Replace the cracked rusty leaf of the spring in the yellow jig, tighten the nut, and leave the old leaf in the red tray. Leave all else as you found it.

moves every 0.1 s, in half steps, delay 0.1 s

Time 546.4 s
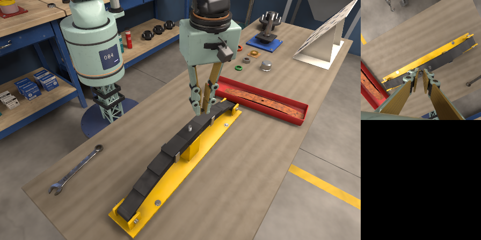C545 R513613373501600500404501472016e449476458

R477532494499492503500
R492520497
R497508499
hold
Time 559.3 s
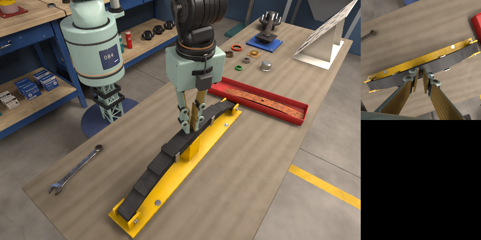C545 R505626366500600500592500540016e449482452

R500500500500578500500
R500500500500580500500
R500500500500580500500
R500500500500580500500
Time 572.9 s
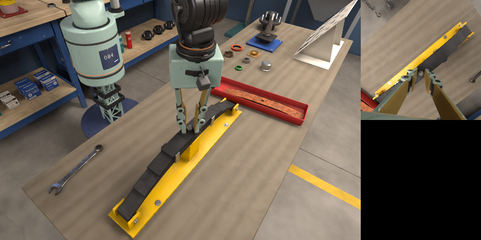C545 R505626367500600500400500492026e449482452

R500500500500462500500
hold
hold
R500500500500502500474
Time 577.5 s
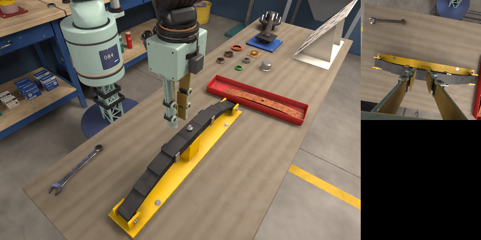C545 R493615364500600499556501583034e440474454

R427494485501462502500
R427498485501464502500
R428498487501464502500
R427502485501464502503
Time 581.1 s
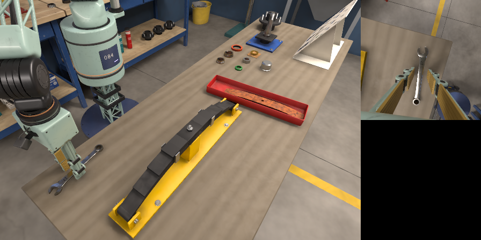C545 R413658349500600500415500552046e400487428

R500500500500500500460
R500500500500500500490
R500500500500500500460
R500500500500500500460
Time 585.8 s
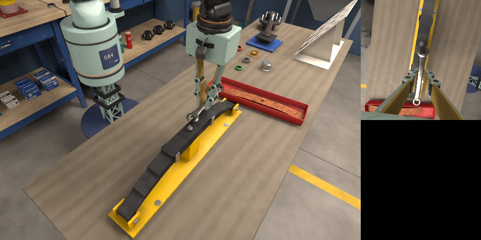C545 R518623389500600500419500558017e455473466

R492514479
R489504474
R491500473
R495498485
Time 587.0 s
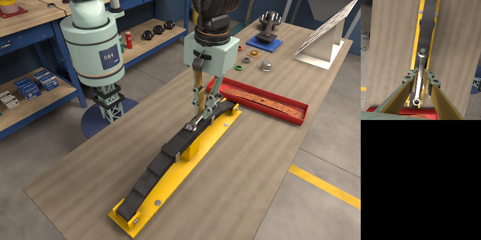C545 R517626383499600500421500562017e455477461

R519500484499532498500
R518500482498534496500
R518500478497536495500
R515500477495538496500
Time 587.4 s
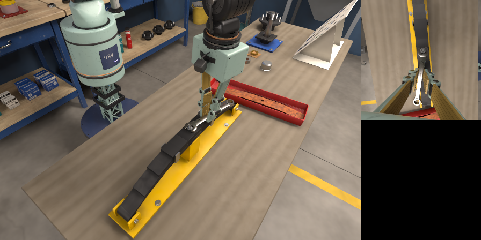C545 R520626380498600501437498578017e458482458

R514502475495536496500
R512500476496536497500
R511500474496536497500
R511502472496536497500
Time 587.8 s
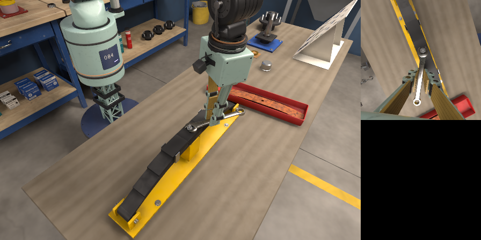C545 R524626374499600502466498594017e460486455

R507500470495538498500
R504500469494538496500
R502500470494536496500
R500502469495538498500
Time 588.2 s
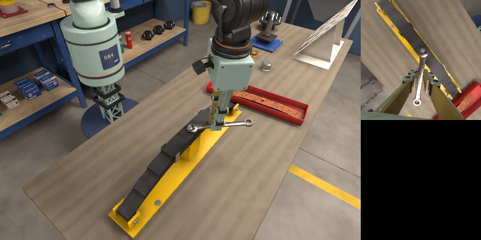C545 R525625369499600502494498600017e461491452

R499502467496538500500
R496502466495538498500
R494500467492540497500
R490502467493540499500
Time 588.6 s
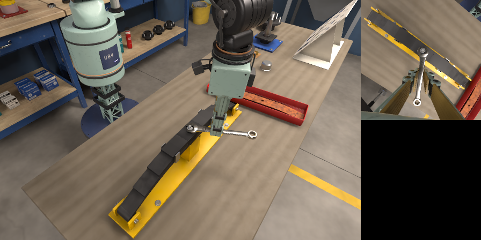C545 R525625363500600502522498598017e461495448

R488504468495538503500
R485504467495540503500
R483502466494542501500
R479502468493542499500
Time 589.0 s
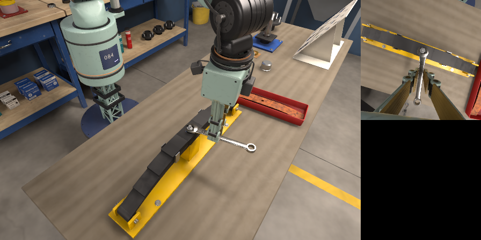C545 R524625358500600503545497589017e460498445

R478502471494540501500
R475504472495540503500
R472504472496542505500
R469504473496542505500
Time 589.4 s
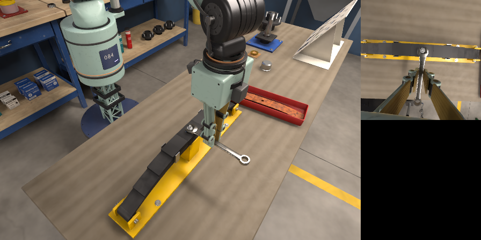C545 R521625354502600502568498573018e457498443

R468504476496542505500
R464504478496544505500
R461504480498544505500
R460504482498544505500
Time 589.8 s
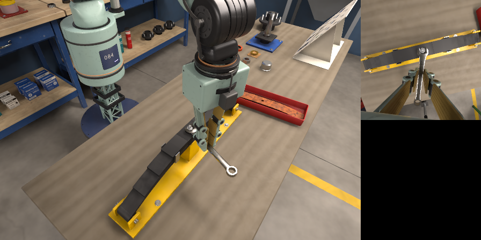C545 R516625350502600501588498547018e454498441

R459504485498544505500
R456504489498544505500
R455504491499544507500
R453504495499544507500
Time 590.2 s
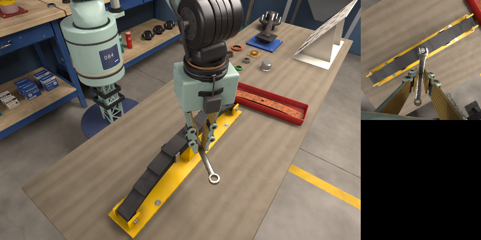C545 R511625347503600501598497521018e451497440

R452504498499544507500
R452504502500544509500
R452504507502544508500
R454504507502538508500
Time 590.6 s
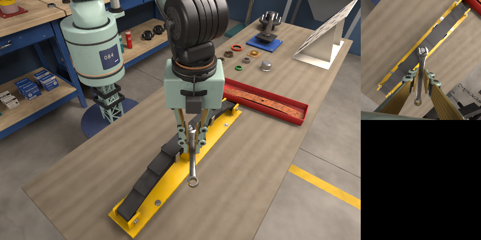C545 R506625347503600499600497496018e448494441

R462504508502530508500
R468504507
R472504507502512508500
hold
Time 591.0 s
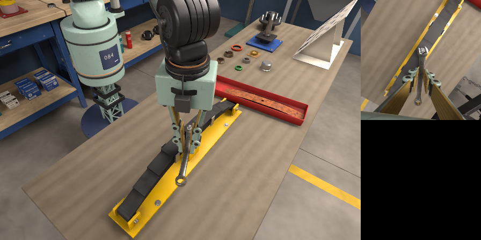C545 R502625347503600499598496479018e446491441

hold
hold
R473504509504512507500
R471504508504516507500
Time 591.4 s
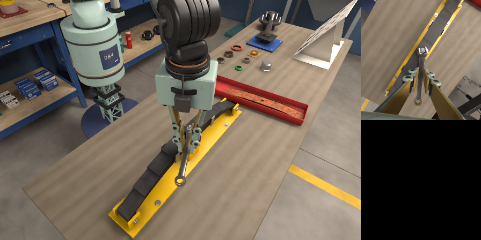C545 R502625347503600498598497478018e446491442

R469504509504518507500
R469504509504518507500
R471504510
hold
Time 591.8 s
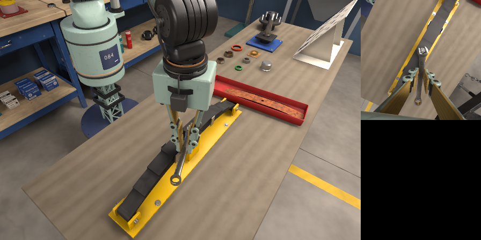C545 R501625347503600498596496472018e445490442

hold
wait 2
R473504509504512507500
R470504511504516507500
R470504511504518507500
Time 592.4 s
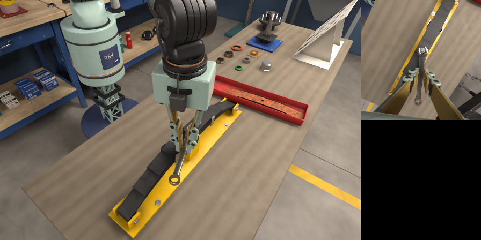C545 R501625347503600498595497471018e445490442

R469504514504520507500
hold
hold
hold
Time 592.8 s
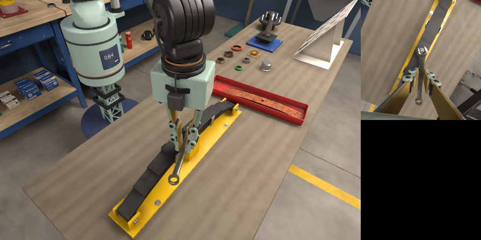C545 R501625347504600497594496467019e445489442

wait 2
R479504508506504508500
R489504505506494508500
R498504501506490508500
R504504498503486505500
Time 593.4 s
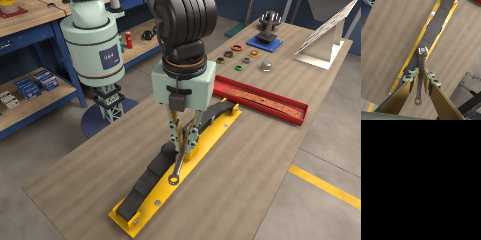C545 R501625347503600498595497470018e445491442

R504504498499488503500
R501500497498492501500
R499498489
R498500479
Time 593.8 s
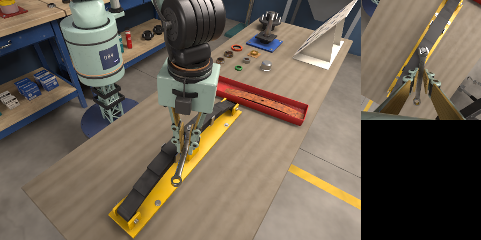C545 R502626347500600500597500477017e447494440

R499500471
R500500473
R501500484
hold
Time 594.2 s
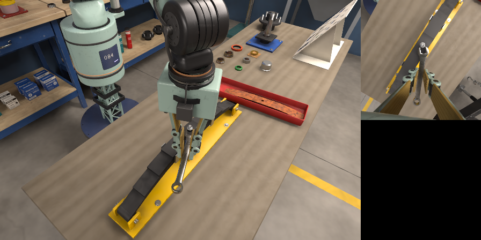C545 R502626342500600501598500478017e448499437

hold
hold
R500482500
R498466501500498500500
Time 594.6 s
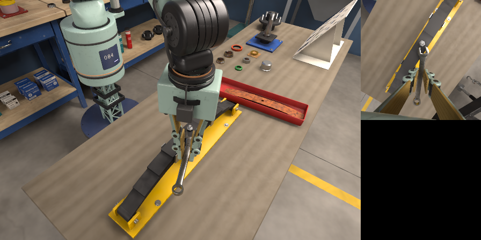C545 R502626341500600500598500478017e448499437

R492458502500484500500
R485468501500470500500
R470480502501464502500
R459492503501464502500
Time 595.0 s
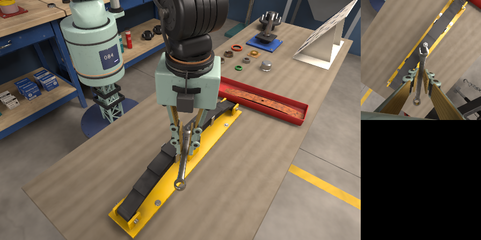C545 R500618341500600499599500490017e446495439

R454498503502464499500
R451498505502464499500
R451496505501464502500
R453498504501464502500
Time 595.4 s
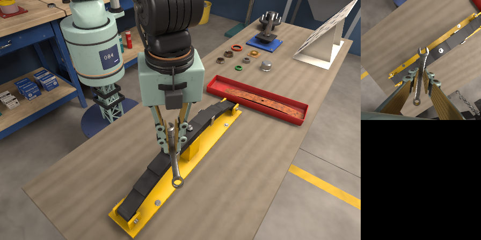C545 R490618342501600500598499519017e440489440

R451500505501464502500
R451498505501464502500
R453500504500462500500
R453500504501462502500
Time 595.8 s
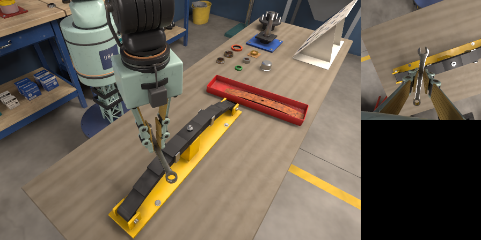C545 R481618343500600500591500542017e434485441

R451500505501464502500
R454502506501464502500
R453504504498464501500
R454508503500464500500
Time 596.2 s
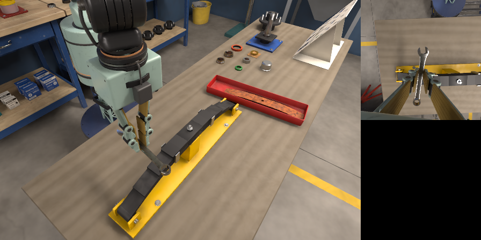C545 R470618344500600500574500567017e428481441

R455506505501464502500
R457508504501464502500
R455512505501464502500
R454514503500462500500
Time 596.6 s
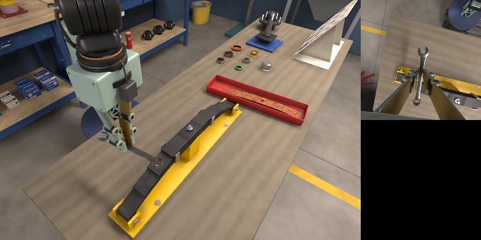C545 R459620345500600500549500587017e423478441

R457516504500462500500
R457516504501464502500
R460518505501464502500
R462520504499464503500
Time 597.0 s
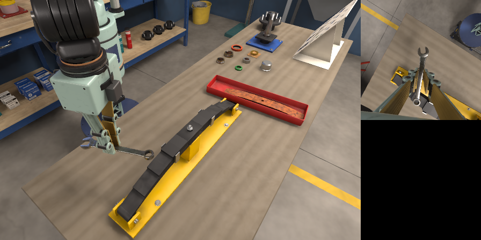C545 R449624345501600500522500598017e417477441

R459522503498464501500
R460522505500464500500
R462524504500464500500
R463526503501464502500
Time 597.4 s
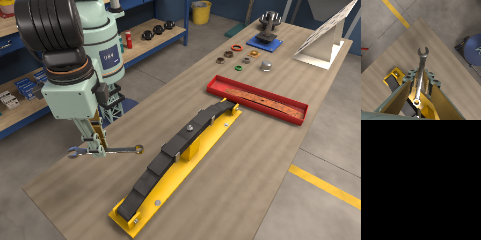C545 R440629346500600500493500600017e413477440

R461530502501464502500
R462530504500464500500
R464530505500464500500
R463530503498462501500
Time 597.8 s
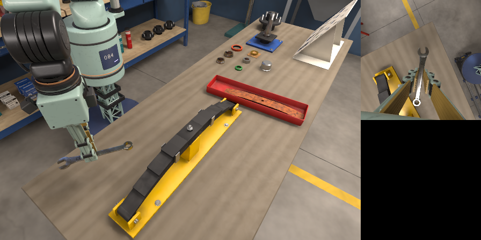C545 R432635347500600500465500594017e409478437

R463530503498462501500
R462530506500464500500
R463528503501464502500
R461530502501464502500
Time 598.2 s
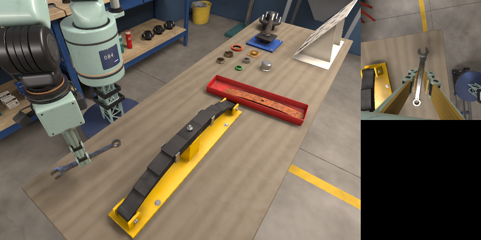C545 R424642348501600500440501580017e405480435

R462530504500464500500
R464532505500464500500
R472538503498472501500
R479544502499480503500
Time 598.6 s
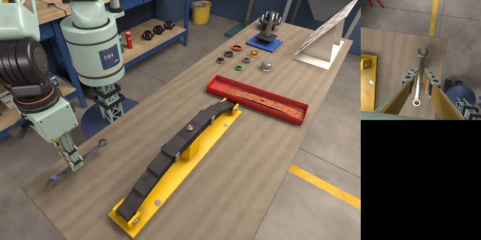C545 R416649348500600500420500560017e401483432

R489538501501488502500
R498528501
R500514500
R500504500
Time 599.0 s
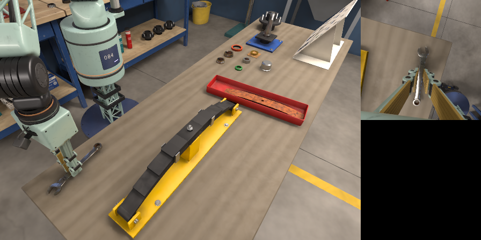C545 R413657348500600501414500551017e400487428

hold
hold
R500500500499500498514
hold
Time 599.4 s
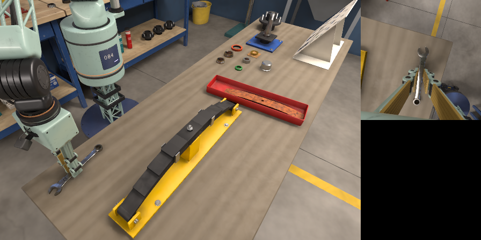C545 R413658348500600500414499551017e400488428

R500500500500500500500
hold
R500490500
R500470500
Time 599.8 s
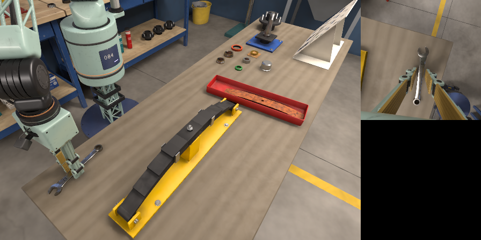C545 R413658348500600500414500551032e400487428

R499450503493500499511
R499436507483500497500
R497422513476500497525
R498410514472500494500
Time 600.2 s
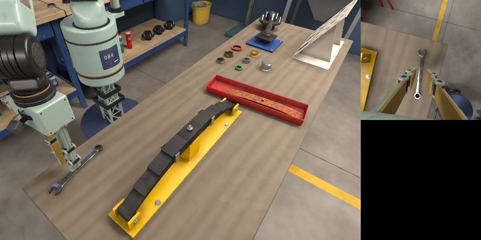C545 R413646349501600491414506551041e399479435

R499406516470500495524
R497404515470500495500
R498408514470500495519
R496412513472500494500
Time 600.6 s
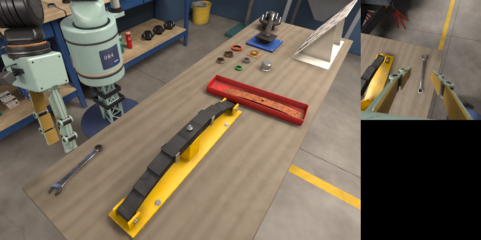C545 R412628352505595471415520548071e395459454

R497426513478500496509
R497446508483500497500
R499470503490500498500
R499488503
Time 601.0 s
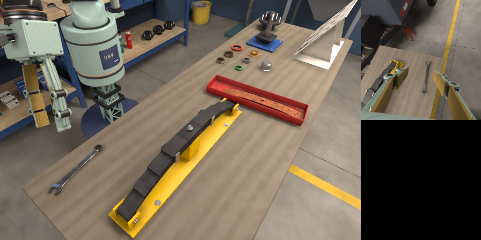C545 R412611355509588452416532543090e393447470

hold
hold
hold
hold
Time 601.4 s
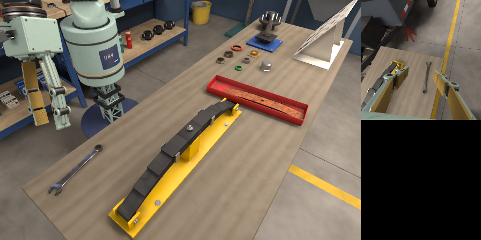C545 R411610355509587452416532543090e392446471

hold
hold
hold
hold
